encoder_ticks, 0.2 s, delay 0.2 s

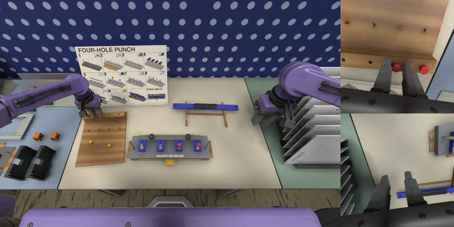R joints 141 75 35 124 -54 -95 71, 410 -324 217, 0 0 -100, 0 100 0, 29. L joints 88 54 65 82 -66 -75 48, 544 356 57, 0 0 -100, 0 100 0, 23. Torso joints 814. Base. Head 0 57. Camera 120 0 716, 54 0 -84, 0 -100 0
3648,2907,2448,3455,1428,962,2851,29,3053,2664,2788,2976,1295,1194,2595,23,814,0,0,2048,2047,2699

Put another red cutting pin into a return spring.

3648,2907,2448,3455,1428,962,2851,30,3053,2665,2787,2978,1294,1196,2596,23,814,0,0,2048,2047,2699
